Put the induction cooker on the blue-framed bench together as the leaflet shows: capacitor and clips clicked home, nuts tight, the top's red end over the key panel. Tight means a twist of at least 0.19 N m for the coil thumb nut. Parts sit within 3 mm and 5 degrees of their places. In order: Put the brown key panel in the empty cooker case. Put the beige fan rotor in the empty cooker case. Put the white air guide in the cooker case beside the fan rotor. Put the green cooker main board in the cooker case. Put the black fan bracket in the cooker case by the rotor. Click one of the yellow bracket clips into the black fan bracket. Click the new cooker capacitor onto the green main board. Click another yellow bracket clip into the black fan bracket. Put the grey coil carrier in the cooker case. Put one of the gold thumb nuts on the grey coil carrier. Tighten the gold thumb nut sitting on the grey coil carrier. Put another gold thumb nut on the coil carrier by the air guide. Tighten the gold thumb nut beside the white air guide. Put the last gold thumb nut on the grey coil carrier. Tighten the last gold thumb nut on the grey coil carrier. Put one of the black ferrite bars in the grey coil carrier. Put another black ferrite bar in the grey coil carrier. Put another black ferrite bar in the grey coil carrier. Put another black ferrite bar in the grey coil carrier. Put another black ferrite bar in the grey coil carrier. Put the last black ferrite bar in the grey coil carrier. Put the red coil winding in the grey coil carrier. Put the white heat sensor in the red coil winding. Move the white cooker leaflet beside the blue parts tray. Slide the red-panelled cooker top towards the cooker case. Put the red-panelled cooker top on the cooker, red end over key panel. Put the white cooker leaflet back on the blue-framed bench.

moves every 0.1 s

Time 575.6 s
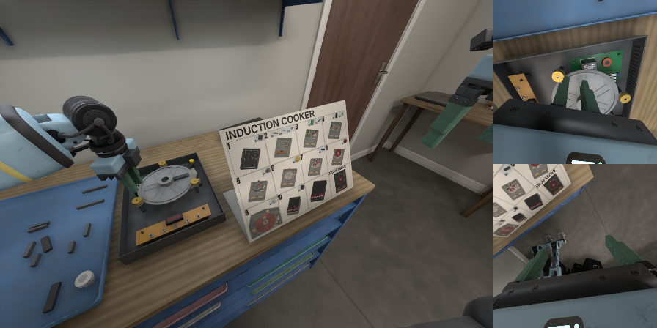C541 R595540309500600501599500512110e627492239 L419590327501600501497499600022e377546262

L457501471499519500500
L457501471499518500500
L457501471500518500500
L456501471500519500500
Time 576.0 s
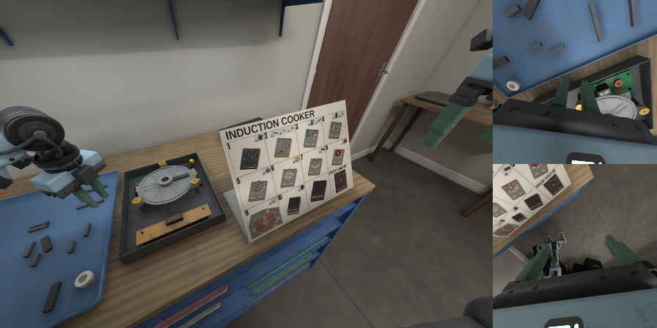C541 R595540309500600501599500512110e627492239 L400591315501600501524499597022e366546246

L456501471499519500500
L457501471499519500500
L458502472500519500500
L460503474500519500500
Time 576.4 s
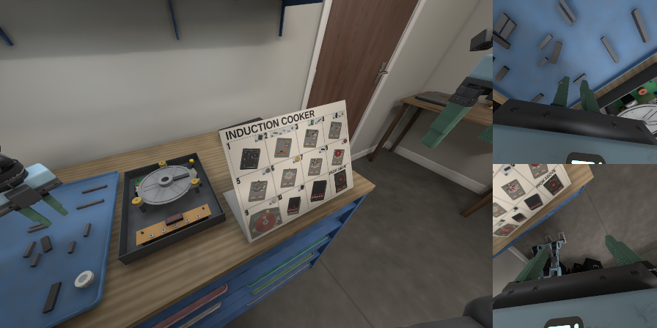C541 R595540309500600501599500512110e627492239 L381591303501600501551499586022e359546229

L466507477499516500500
L479516485499509500500
L490520494
L497513498500501501500
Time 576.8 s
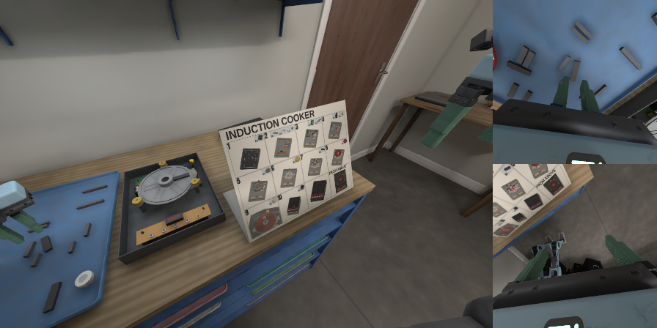C541 R595540309500600501599500512110e627492239 L371597296501600500564499577022e357547220

hold
hold
hold
L500514501500499500500
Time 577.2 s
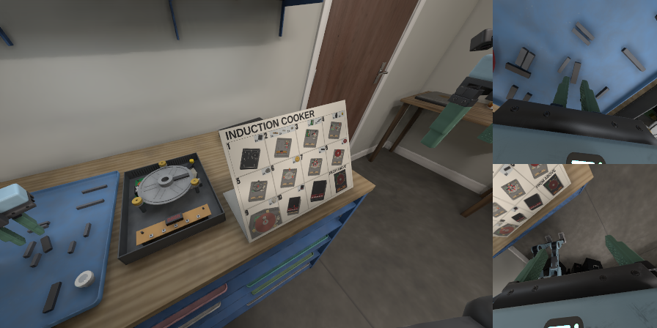C541 R595540309500600501599500512110e627492239 L371598296501600500564500577022e357547220

L500527502500498500500e500502501
L500527501
L499518501
L500510500
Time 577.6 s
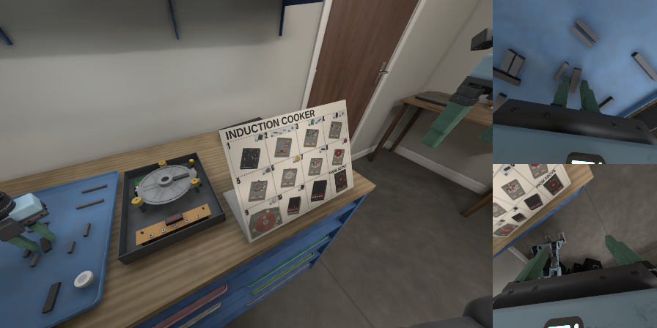C541 R595540309500600501599500512110e627492239 L371608296501600500562500578022e357548220

hold
hold
L500500500500500500478
hold
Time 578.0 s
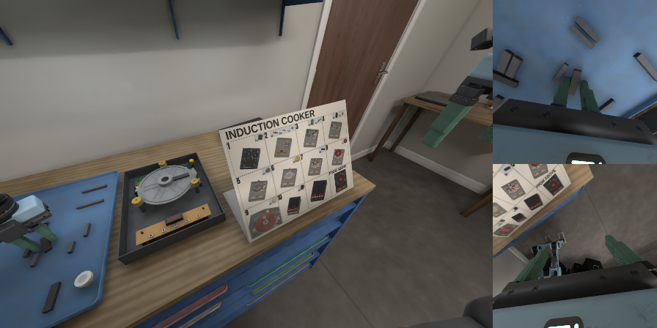C541 R595540309500600501599500512110e627492239 L371609296501600500562499578014e357548220

hold
hold
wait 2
L500487500
L500473500
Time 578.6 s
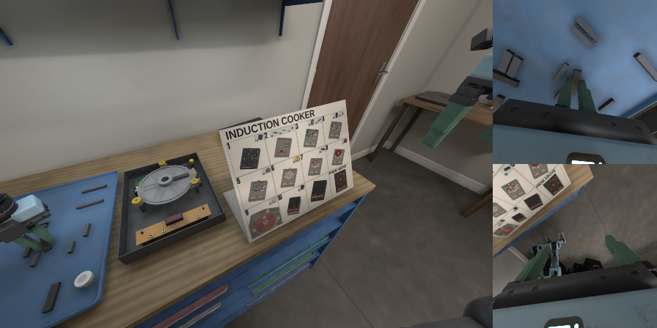C541 R595540309500600501599500512110e627492239 L371607296501600500562500578013e357548220

L503462503
L508460508500499500500
L520472519
L531488530500498500500
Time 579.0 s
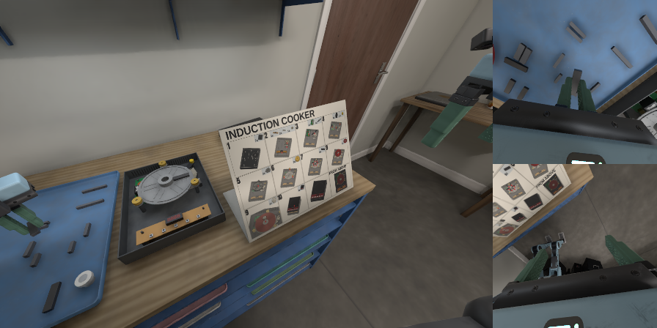C541 R595540309500600501599500512110e627492239 L375592300501600500562499579013e358546225

L538497536
L539500536500498500500e515498541
L538501535
L537500535501498500500
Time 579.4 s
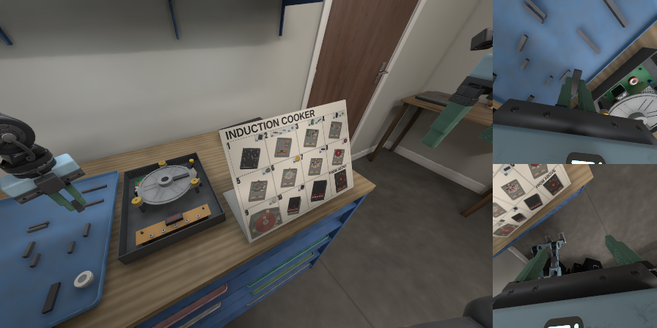C541 R595540309500600501599500512110e626492239 L392591315501600500560500580013e364545243

L538501535
L538501536500498499500
L538501536
L538500535501499500500
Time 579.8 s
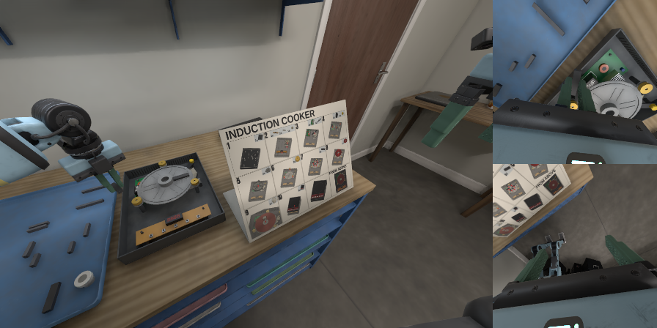C541 R595540309500600501599500512110e626492239 L408591330502600499557499582013e376546261

L537500534501498500500
L535500532
L529500527501499500500
L522500520501499501500
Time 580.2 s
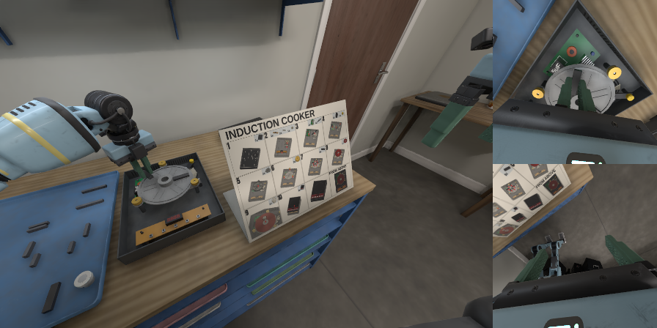C541 R595540309500600501599500512110e626492239 L423591344502600500556499583013e391545274

L512500511
hold
hold
hold
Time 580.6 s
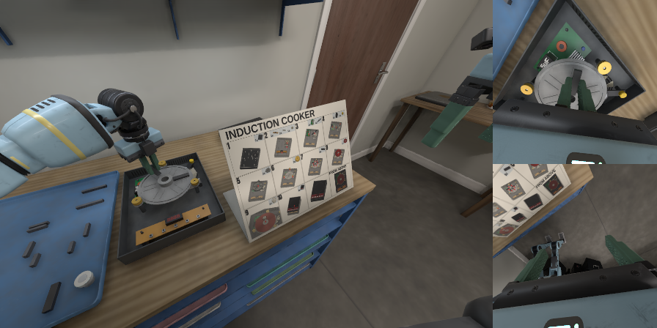C541 R595540309500600501599500512110e627492239 L426591347501600501555499583013e395545276

hold
L500502501
L499503502
L499505501
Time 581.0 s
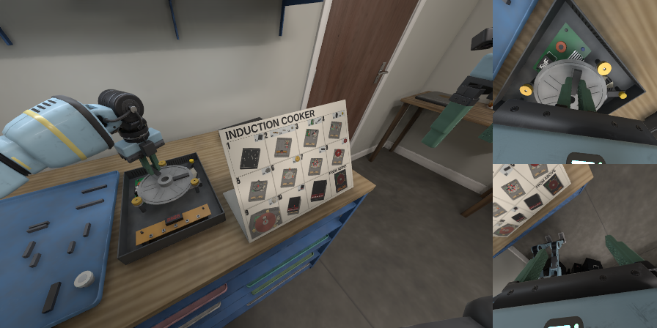C541 R595540309500600501599500512110e627492239 L426592347501600501555499583013e395546276

L500506500
L500506499
L501505499
L501505499
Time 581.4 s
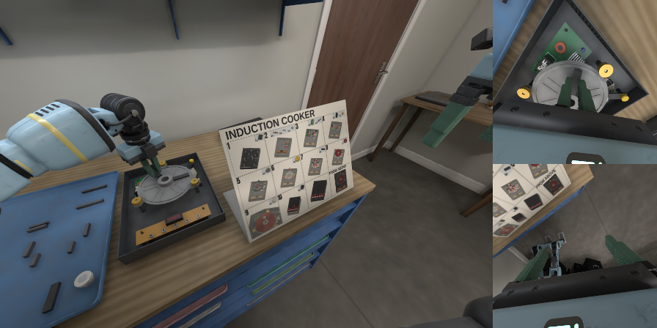C541 R595540309500600501599500512110e627492239 L426594347501600501555499583013e395547276

L501506500
L500506500
L500506500
hold
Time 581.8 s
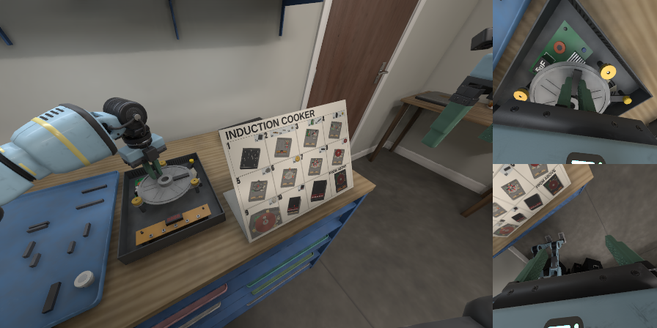C541 R595540309500600501599500512110e627492239 L426597347501600501555499583013e395548276

L500502500
hold
hold
L500500500
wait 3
L500500500500500500510
hold
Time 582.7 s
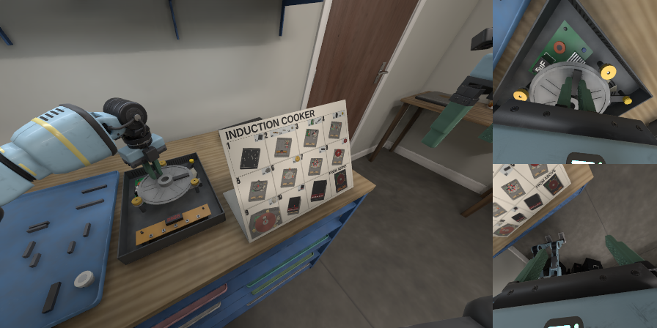C541 R595540309500600501599500512110e627492239 L426597347501600501555499583014e395548276

hold
hold
L500498500
L498487497
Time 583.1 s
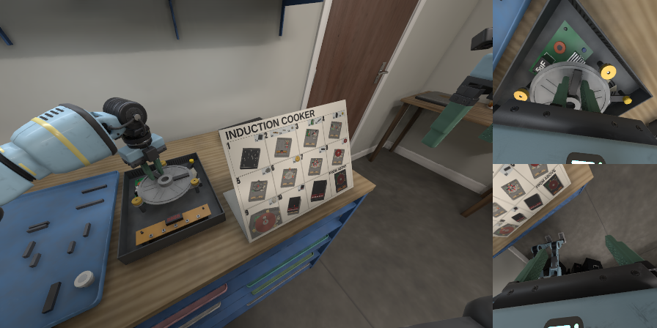C541 R595540309500600501599500512110e627492239 L426596347501600500555499583023e395548276

L495477491500501500500
L487481477500504500500
L479492463500507500500
L474499455499508499500
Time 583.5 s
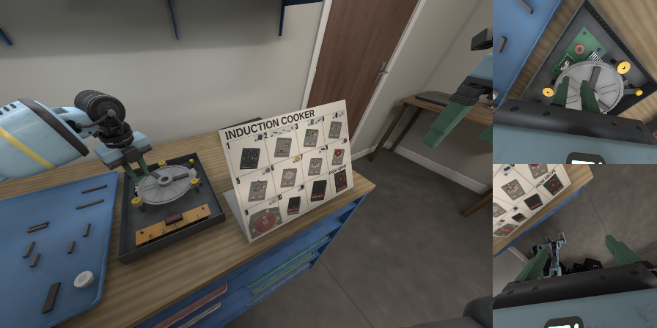C541 R595540309500600501599500512110e627492239 L420589335501600501561499579023e385545269

L473501454499508499500
L474501454499508500500
L474501454499508500500
L474501454500508500500
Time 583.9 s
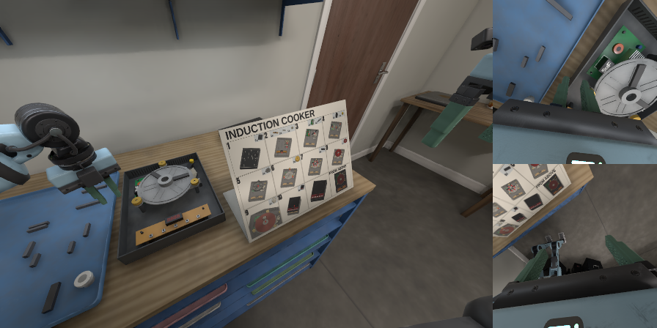C541 R595540309500600501599500512110e626492239 L408590315501600501570499571023e370547252

L473502454500508500500
L474502454499508500500
L474501454499508500500
L474501453499508500500
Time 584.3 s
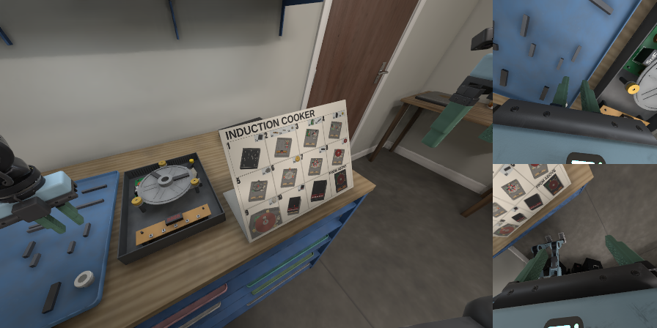C541 R595540309500600501599500512110e627492239 L397590296501600501578499563023e360547231

L474501453499508500500
L474501454499508500500
L473501454499507500500
L474501454499507500500
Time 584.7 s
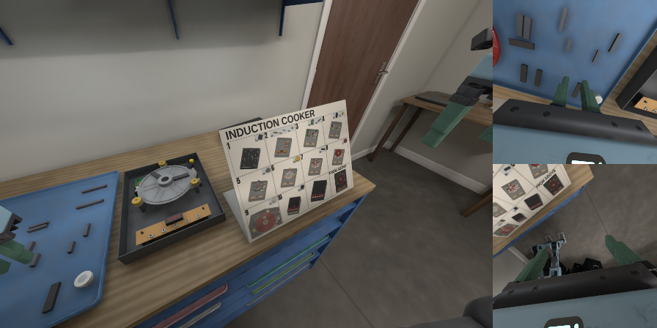C541 R595540309500600501599500512110e627492239 L385591276501600500585499553023e355545208

L474501455499508500500
L474503455499508500500e507495446
L477506459500508500500e510498449
L485514473
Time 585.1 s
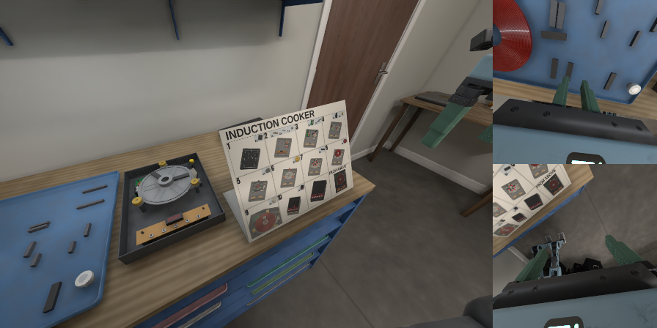C541 R595540310500600501599500512110e627493239 L375594258501600501590499543023e358543185

L493520487
L498515496
L499505500499500500500
hold
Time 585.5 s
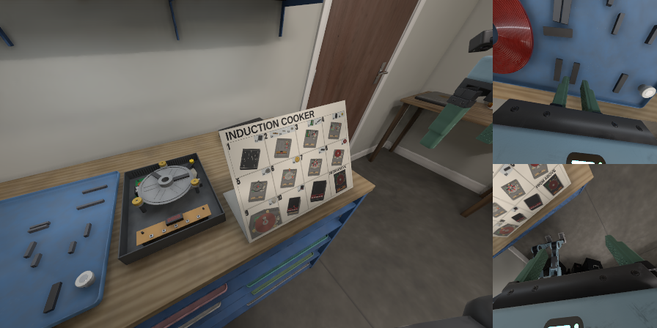C541 R595540310500600501599500512110e627492239 L374599257501600500590499543023e359542181

hold
L500513500501499500500
L500526500
L500526499
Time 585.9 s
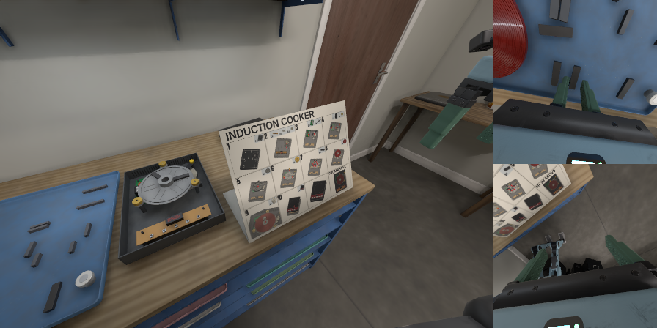C541 R595540310500600501599500512110e627492239 L374606256501600500590499544023e359542181

L500518500
L500509500
hold
hold
L500500500500500500477
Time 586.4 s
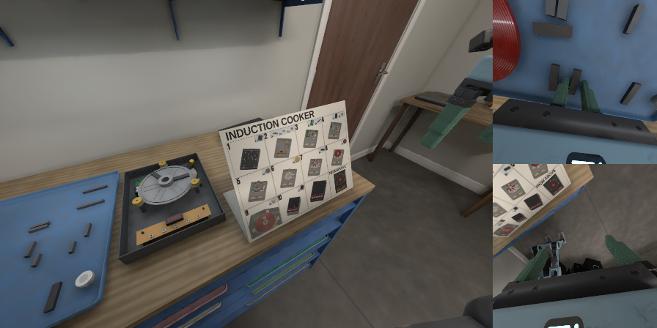C541 R595540310500600501599500512110e627492239 L374609257501600501590499544023e359542181

hold
hold
hold
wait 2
L500486500
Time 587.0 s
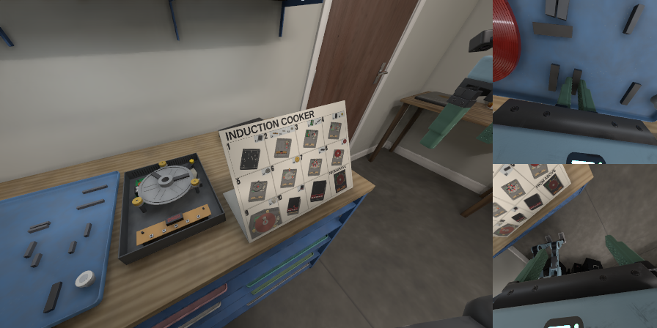C541 R595540310500600501599500512110e627492239 L374609257501600501590499544013e359542181

L501471501
L504460505
L510458512500502500500e496503515
L521472526500505500500e491506533
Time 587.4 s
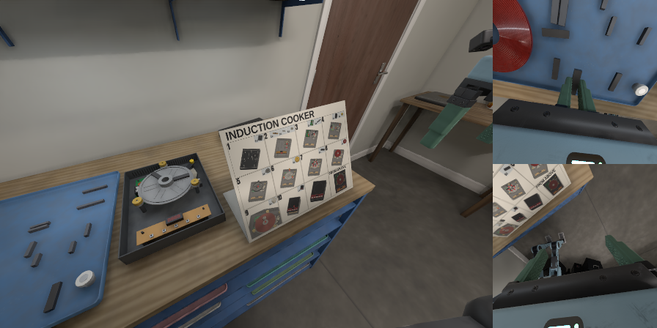C541 R595540309500600501599500512110e627492239 L376594259501600501590499543013e359542183

L531490538500508500500e489507550
L536499544500509500500
L537501544500509500500
L537500543500509500500
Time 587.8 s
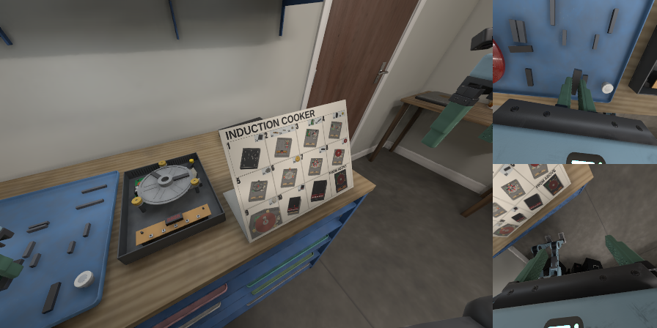C541 R595540309500600501599500512110e627492239 L390591275501600500595499531013e355544207

L537500543500509500500
L537501543501508499500
L537501543501508499500
L536500543500509500500e519501555
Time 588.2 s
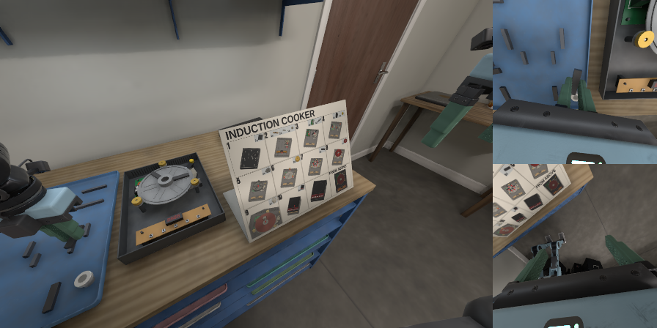C541 R595540309500600501599500512110e627492239 L406591294501600500598499519013e360547232

L536500543500509500500
L536500543501509500500
L536500542501509500500
L536500541501508500500
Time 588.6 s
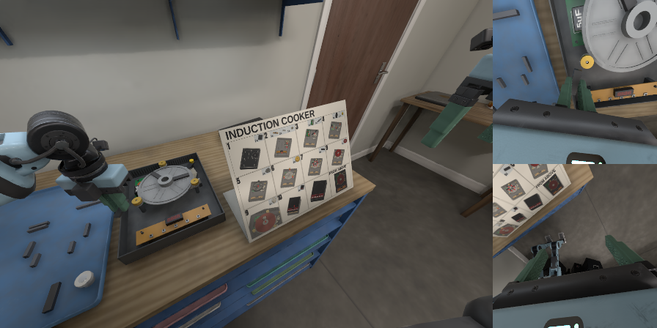C541 R595540309500600501599500512110e627492239 L422591312501600500600499505013e371547255

L534500539501508500500
L528500534501507500500
L521500526501505500500
L511501514500503500500
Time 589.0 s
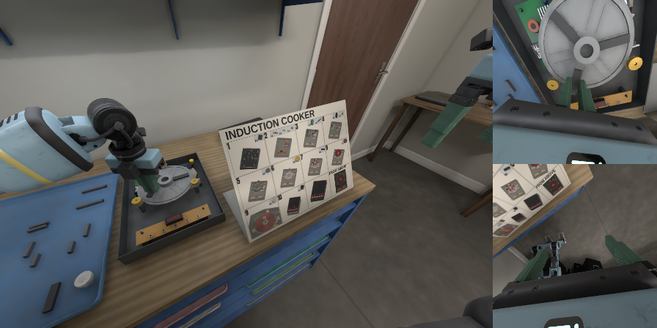C541 R595540309500600501599500512110e626492239 L435591327501600500600499495013e384547269

L503500504
hold
hold
L500500500
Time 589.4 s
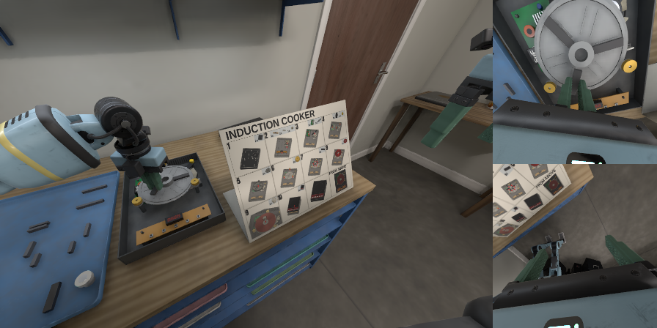C541 R595540309500600501599500512110e627492239 L436591328501600500600499494013e386547270

L500502500
L500505499501500500500
L499506498
L499506499
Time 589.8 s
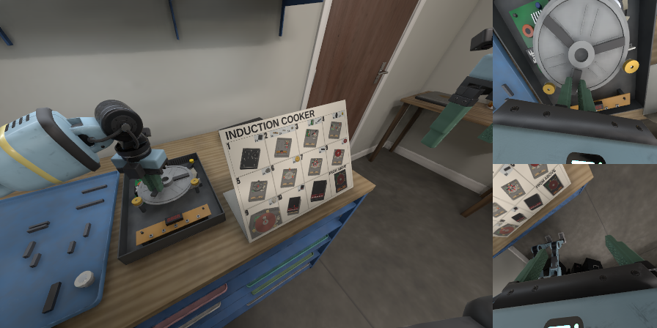C541 R595540309500600501599500512110e627492239 L435592328501600501600499494013e385548269

L500506500
L500506501
L500505502
L500505501
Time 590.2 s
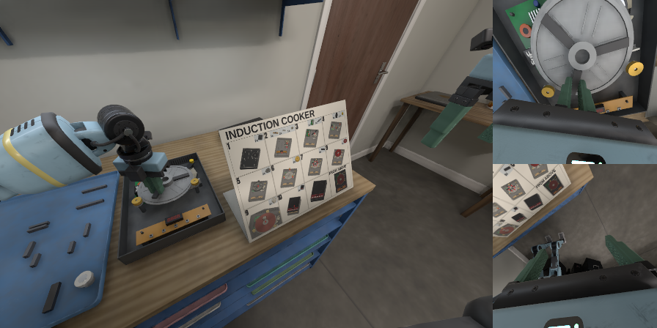C541 R595540309500600501599500512110e627492239 L435595328501600501600499494013e385549269

L500505500
L500506500
L500505500
hold
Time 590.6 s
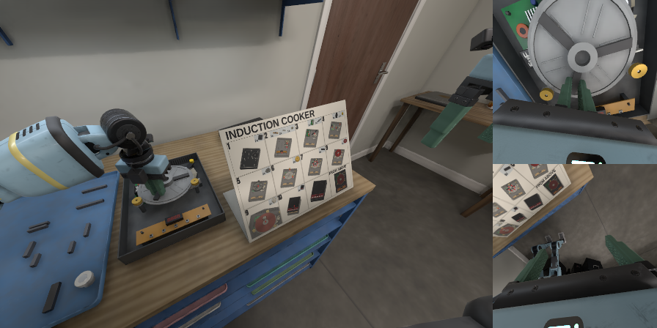C541 R595540309500600501599500512110e627492239 L435597328501600501600499494013e385550269

hold
L500502500500500501510
hold
L500501500500500500500
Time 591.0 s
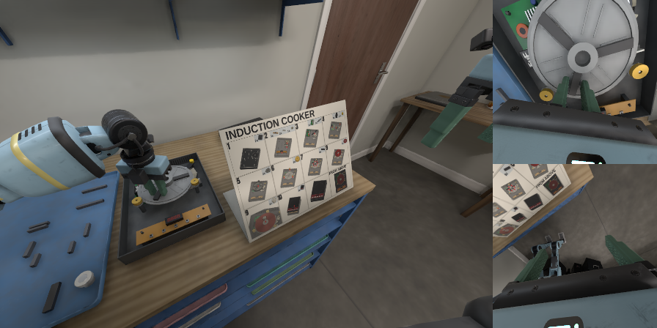C541 R595540309500600501599500512110e627492239 L435597328500600501600500494023e385550269

hold
L499494499
L498482497
L493476490500498500500e491486493
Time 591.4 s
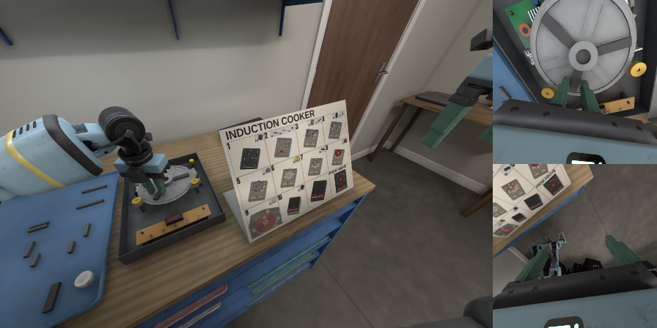C541 R595540309500600501599500512110e627492239 L435594327501600501600499494023e385549269

L484483475500493500500
L475494463500490500500
L472500458500489500500
L472502457499489500500
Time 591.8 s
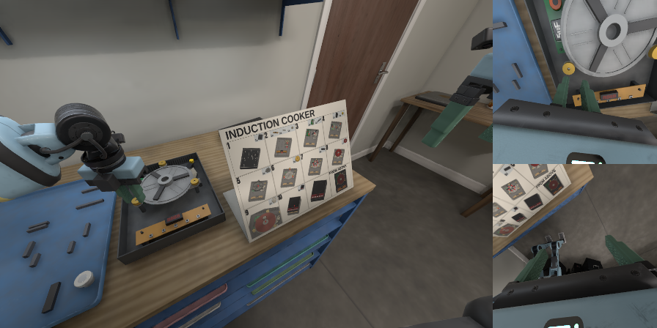C541 R595539309500600501599500512110e627492239 L426590314500600501600500507023e373547257

L472502457499489500500
L472501457499489500500
L472502457499489500500
L472502457499489500500
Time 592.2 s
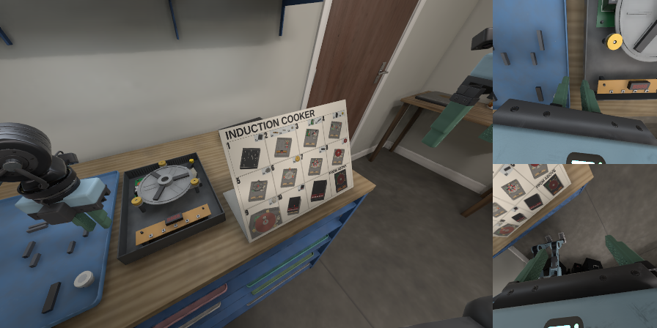C541 R595540309500600501599500512110e627492239 L413590295500600501597500523023e362547238

L472502457499489500500
L472502458500489500500
L473504459500489500500
L477509466499491500500
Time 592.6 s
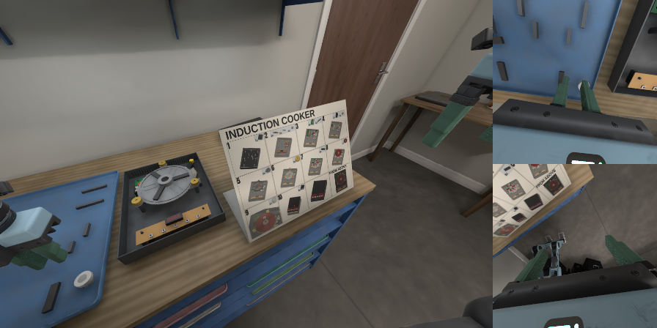C541 R595540309500600501599500512110e627492239 L401592277500600501592500539023e356545215

L487517480499495500500
L495519492
L499511498
L499503500
